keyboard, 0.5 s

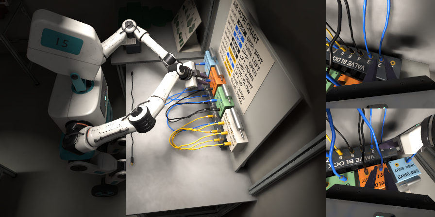R 233 829 779, 67 64 37, -8 -43 90, 25. L 229 954 843, 74 64 -22, -9 42 90, 25. Base. Camera 1037, 0 82 58, 100 0 0

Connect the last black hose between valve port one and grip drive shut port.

R> a38 r22 s54 e5 L> a39 r95 w12 q3
